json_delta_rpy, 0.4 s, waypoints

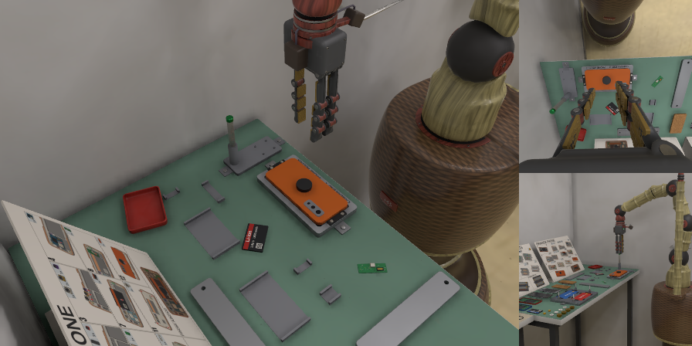R 459 2 1038, -1 0 -100, -12 99 0, 43. Base. Camera 843 512 1567, -33 -61 -72, -86 51 -4

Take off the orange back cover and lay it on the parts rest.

{"arm": {"position": {"x": 8.4, "y": 4.9, "z": -121.9}, "rotation": {"roll": 0.2, "pitch": -0.4, "yaw": 0.1}}, "base": {"forward": 0.1, "left": -0.2, "turn_left": 0.0}}
